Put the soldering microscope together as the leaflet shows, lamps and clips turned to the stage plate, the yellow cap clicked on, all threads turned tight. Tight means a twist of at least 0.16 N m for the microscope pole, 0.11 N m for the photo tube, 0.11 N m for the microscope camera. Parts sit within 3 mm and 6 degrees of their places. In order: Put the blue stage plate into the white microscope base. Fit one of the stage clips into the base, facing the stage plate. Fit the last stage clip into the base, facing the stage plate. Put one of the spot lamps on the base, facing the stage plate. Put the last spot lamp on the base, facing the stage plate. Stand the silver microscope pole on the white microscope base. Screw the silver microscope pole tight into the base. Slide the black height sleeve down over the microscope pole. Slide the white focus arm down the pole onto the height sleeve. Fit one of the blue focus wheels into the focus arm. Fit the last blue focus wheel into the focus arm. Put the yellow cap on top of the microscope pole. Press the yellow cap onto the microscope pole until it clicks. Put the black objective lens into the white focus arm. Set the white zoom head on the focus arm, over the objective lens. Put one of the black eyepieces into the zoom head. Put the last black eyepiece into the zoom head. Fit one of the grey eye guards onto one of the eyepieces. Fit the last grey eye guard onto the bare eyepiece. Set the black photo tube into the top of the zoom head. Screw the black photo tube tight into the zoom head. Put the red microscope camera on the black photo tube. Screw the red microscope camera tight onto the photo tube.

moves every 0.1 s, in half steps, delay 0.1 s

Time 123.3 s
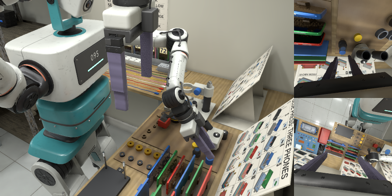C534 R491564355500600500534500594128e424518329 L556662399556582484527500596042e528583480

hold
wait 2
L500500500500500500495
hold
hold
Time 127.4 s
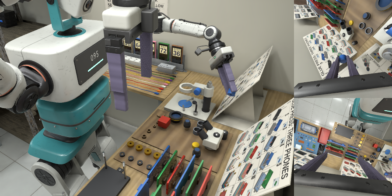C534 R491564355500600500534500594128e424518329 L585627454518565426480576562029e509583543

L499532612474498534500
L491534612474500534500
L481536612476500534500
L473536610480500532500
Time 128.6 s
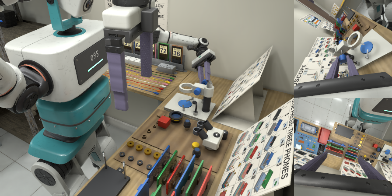C534 R491564355500600500534500594128e424518329 L569643497492540409442573537029e502597546

hold
hold
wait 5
L502502500
hold
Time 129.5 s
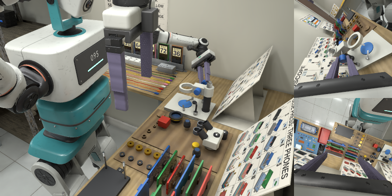C534 R491564355500600500534500594128e424518329 L569643496492540409442572537029e502597546

L500500500
hold
hold
L498498496
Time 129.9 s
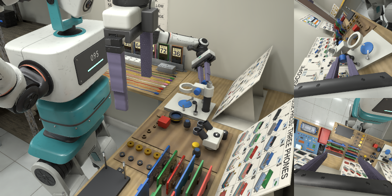C534 R491564355500600500534500594128e424518329 L569643496492540409442572537029e502597546

L496498494
L496498492
L496500492
L496500494500502500500
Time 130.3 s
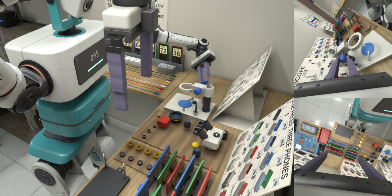C534 R491564355500600500534500594128e424518329 L568643495492540409442572537029e501597547

L496500496
L496500494
L496500494
hold
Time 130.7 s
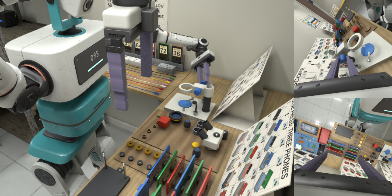C534 R491564355500600500534500594128e424518329 L567643494491540409442572538029e501597548

hold
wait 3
L504502502500496500500
L506500508500494500500
L506500514500494500500
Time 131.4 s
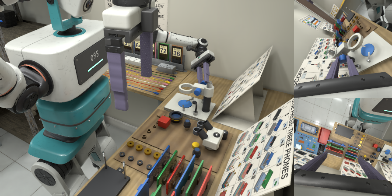C534 R491564355500600500534500594128e424518329 L567643495492540409442572537029e500597548

L504500514500494500500
L502500508
hold
hold
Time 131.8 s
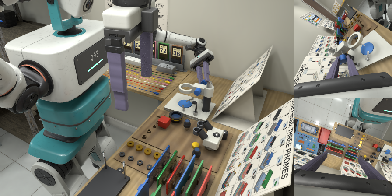C534 R491564355500600500534500594128e424518329 L568643497495540409440572535029e499596549

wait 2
L500500498
L496498494
L494498492
L494498492
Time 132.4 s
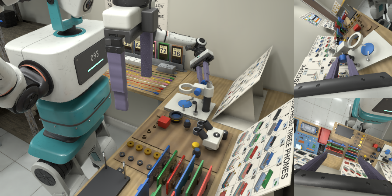C534 R491564355500600500534500594128e424518329 L567642496495540409441572535029e498596550

L496500492
L496502492
L496500494
L496500494
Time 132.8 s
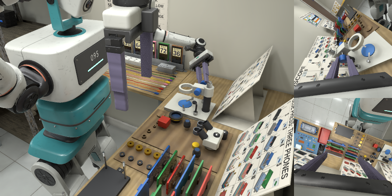C534 R491564355500600500534500594128e424518329 L566643494495540409440572535029e497595551

L498500496
L498500496
hold
hold
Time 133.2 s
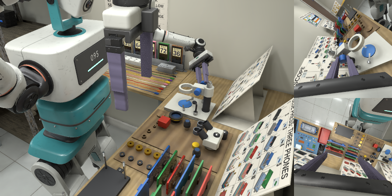C534 R491564355500600500534500594128e424518329 L566643493495540409440572535029e497595551

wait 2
L496500494
L492500486
L492500484
L492500488
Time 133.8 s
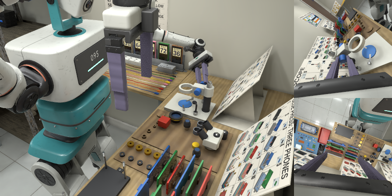C534 R491564355500600500534500594128e424518329 L565643491495540409440572535029e496595552

L496500494
hold
hold
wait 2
L498500498
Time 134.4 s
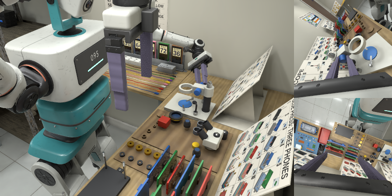C534 R491564355500600500534500594128e424518329 L564643490495540409440572535029e495594553

hold
hold
L500500498
hold
L500500498500500500514
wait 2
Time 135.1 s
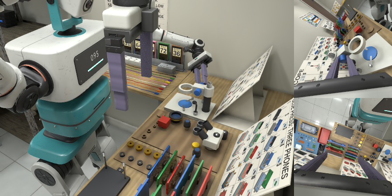C534 R491564355500600500534500594128e424518329 L564643490495541409440572535029e495594553

hold
hold
hold
L500500502
L500494514
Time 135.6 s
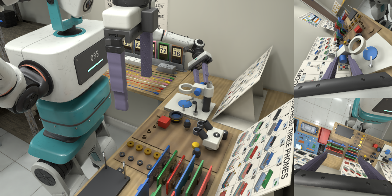C534 R491564355500600500534500594128e424518329 L564643490495540409440572535043e495594553

L500486530500500498500
L500474542504500494500
L498466542508502490500
L488458516510504484500
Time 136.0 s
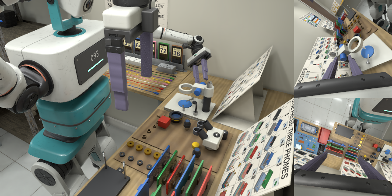C534 R491564355500600500534500594128e424518329 L564638498497543410444574537043e493591555

L478454482514504480500
L465454444520508472500
L461458416526510464500
L459470400530514460500
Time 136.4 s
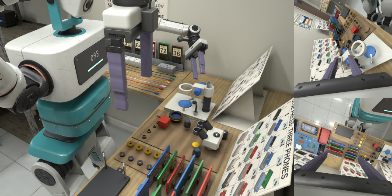C534 R491564355500600500534500594128e424518329 L557628487502556417462577551043e484580561

L459482392532516460500
L459496390534520460500
L461504388538524460500
L465516388540526462500e572550461
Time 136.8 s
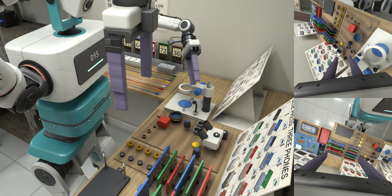C534 R491564355500600500534500594128e424518329 L548627464511574434494567574043e486581560

L469526392540526464500
L473538396540526466500
L477548398540526470500
L485560404540528474500
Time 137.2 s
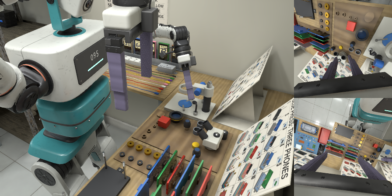C534 R491564355500600500534500594128e424518329 L542635441520587455525540588043e508594542

L491570412540528476500
L497582424538526480500e559532379
L503588440534524484500e539524396
L512580462526518488500
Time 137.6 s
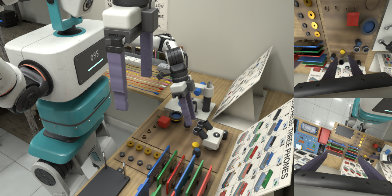C534 R491564355500600500534500594128e424518329 L541652424527593476546509588043e522601515

L514568478518514492500
L512550488
L508534494502502500500
L506516498
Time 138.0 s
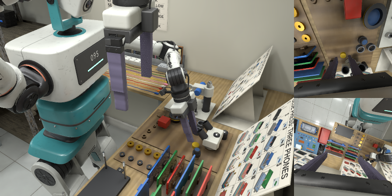C534 R491564355500600500534500594128e424518329 L544663421529594482552500586043e522605508

hold
hold
hold
hold
L502510498
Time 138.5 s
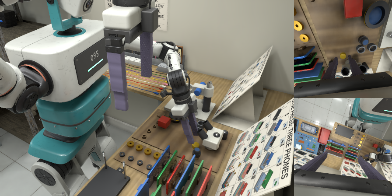C534 R491564355500600500534500594128e424518329 L544664421529594482552500586043e522606508

L506520496
L510530494
L512534494
L508530494
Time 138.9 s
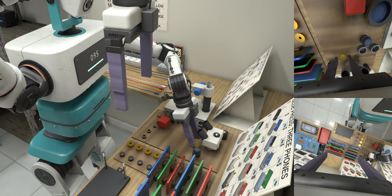C534 R491564355500600500534500594128e424518329 L546669420529594482552500586043e521608507

L506520496
L504510498
hold
L500500500
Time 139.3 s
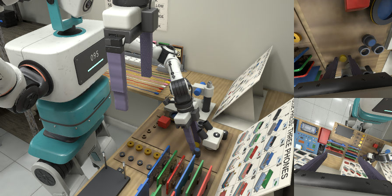C534 R491564355500600500534500594128e424518329 L547672419529594482552500586043e521609506

hold
hold
L500500500500500500474
hold
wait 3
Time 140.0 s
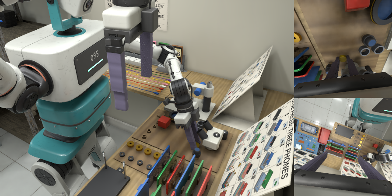C534 R491564355500600500534500594128e424518329 L547672419529594482552500586029e521609506

hold
L496492502
L492478506
L484462518
L472448540
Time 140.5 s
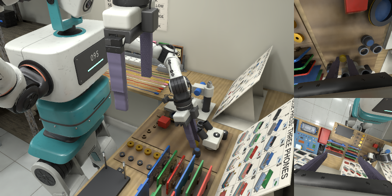C534 R491564355500600500534500594128e424518329 L545668421529594482552500586029e521608508

L465436560e497464558
L463428578
L469426592
L481424598
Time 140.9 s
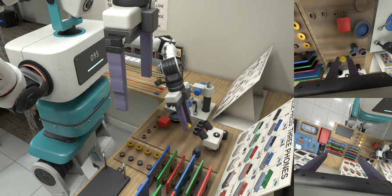C534 R491564355500600500534500594128e424518329 L538653437530594482552500586029e518599524

L497424598
L513424598
L531426596
L549428589
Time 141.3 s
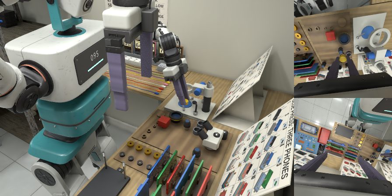C534 R491564355500600500534500594128e424518329 L540636458530594482552500585029e508588543

L567432581
L581440573
L589452559
L589468545
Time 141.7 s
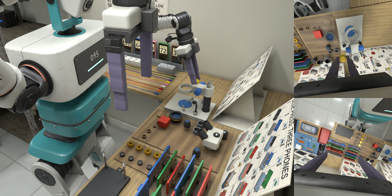C534 R491564355500600500534500594128e424518329 L556623474529594482552501585029e503583549

L576488531
L558508519
L536522510
L516528504e498500502
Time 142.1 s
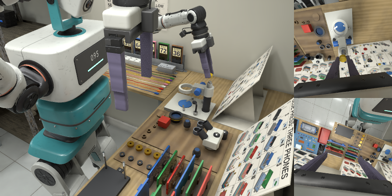C534 R491564355500600500534500594128e424518329 L569624478529594482552500585029e505584546

L504522500
hold
L498502500
hold
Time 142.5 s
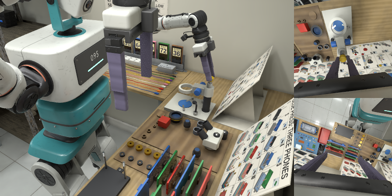C534 R491564355500600500534500594128e424518329 L570626478529594482552500586029e505584547

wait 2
L500502500
L500506498
L500510498
L500508498
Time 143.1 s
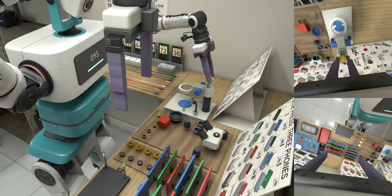C534 R491564355500600500534500594128e424518329 L570628478529594482552500586029e505584547

L500506500
L500506500
L500506500
L502504500
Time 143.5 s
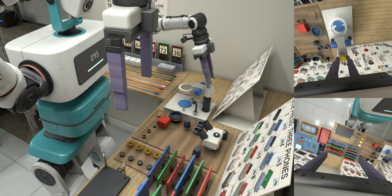C534 R491564355500600500534500594128e424518329 L570629478529594482552500586029e504584547

L500506500
L500506500
L500504500
hold
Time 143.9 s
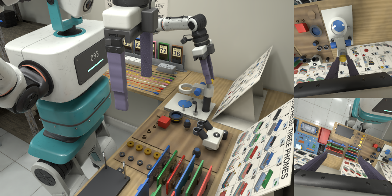C534 R491564355500600500534500594128e424518329 L570630478529594482552500586029e504585547

hold
hold
L500502500
L500502502
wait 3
L500502500500500500511
hold
hold
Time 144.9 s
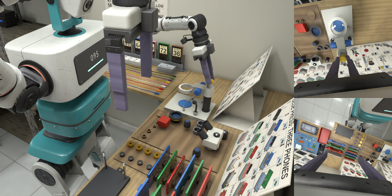C534 R491564355500600500534500594128e424518329 L570630478530594482552500586029e504585548

hold
hold
hold
L498494500500500502500
L494484502502500504500
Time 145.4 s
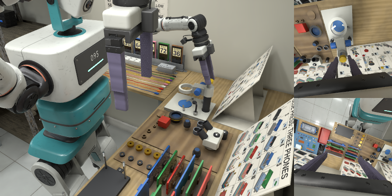C534 R491564355500600500534500594128e424518329 L570630478529594482552500586040e504585547

L494480504508500512500
L498488502514500524500
L502498498518500530500
L502500498518500530500
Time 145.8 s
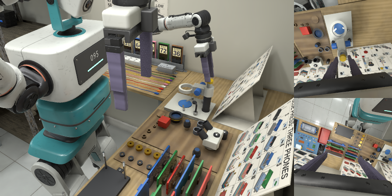C534 R491564355500600500534500594128e424518329 L569627479517598489552501586040e512584539

L500498500516500524500
L502498500512500518500e528486460
L502500500506500510500
hold
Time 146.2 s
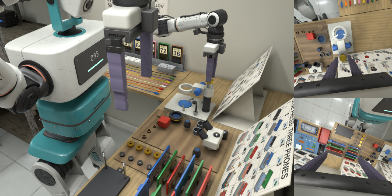C534 R491564355500600500534500594128e424518329 L569627479500600499552500586040e519582530

hold
L500500500502500500460
hold
hold
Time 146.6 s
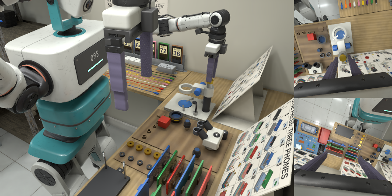C534 R491564355500600500534500594128e424518329 L569627479500600500552500585040e519582529

hold
hold
hold
hold
L500506500
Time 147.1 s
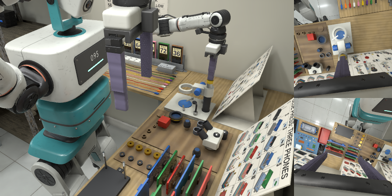C534 R491564355500600500534500594128e424518329 L569627479500600500552500585000e519582529

L500512500
L500514500
L500518500
L500524500
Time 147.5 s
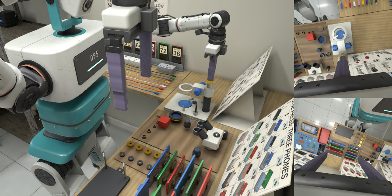C534 R491564355500600500534500594128e424518329 L569628479500600500552500585000e519582530

L500530502
L500532502
L500536502
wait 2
L500528500
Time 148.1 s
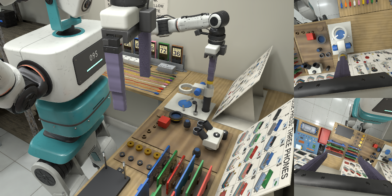C534 R491564354500600500534500594128e424518329 L569628479501600500552500585000e519583530

L500518500
L500508502
L500498502
L500496500
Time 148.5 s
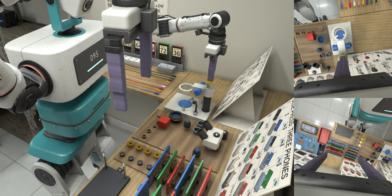C534 R491564355500600500534500594128e424518329 L569628479500600500552500585000e519582529

L500496500
hold
L500498500
hold
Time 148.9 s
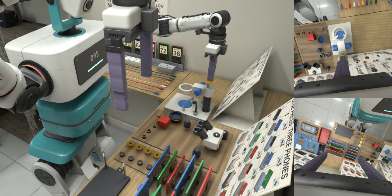C534 R491564355500600500534500594128e424518329 L569627479500600500552500585000e519582529

hold
L500486500500498500540
L496474498500496500540e500478502
L482474492500494500540e498468508
L466482486500490500540e492476516
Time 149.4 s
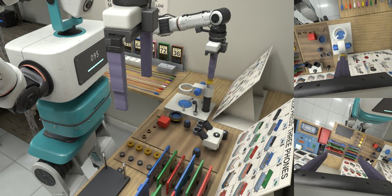C534 R491564355500600500534500594128e424518329 L568624478500600500550500586000e519578530

Re500498498 L446504477500484500540e486488520
L430528471500478500540e484502524
L418548467500472500540e484518522
L414560465498470502522e488522516
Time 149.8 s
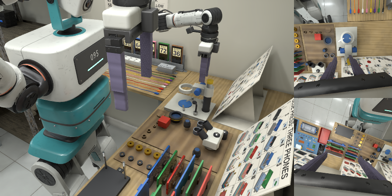C534 R491564355500600500534500594128e424518329 L556626473501600501538499593067e516578535

L416568465498468502500e490522512
L420574467500468502500
L428576471500470502500
L442576475498474502500
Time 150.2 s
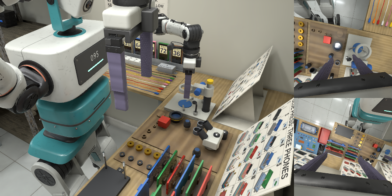C534 R491564355500600500534500594128e424518329 L538641466500600501515499599079e514584536

L462570482498480500500
L478560490500488500500
L490544496500494502500
L498528500
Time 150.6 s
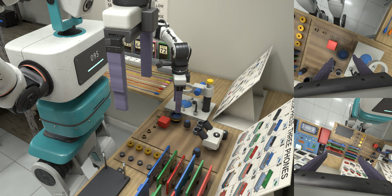C534 R491564355500600500534500594128e424518329 L530656463500600501502499600079e514589536

L502514502
hold
hold
L500500500
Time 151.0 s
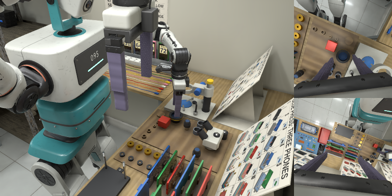C534 R491564355500600500534500594128e424518329 L530658463499600500502500600079e514590536

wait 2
L500510500
L502520500
L502530500500500498500
L500536500
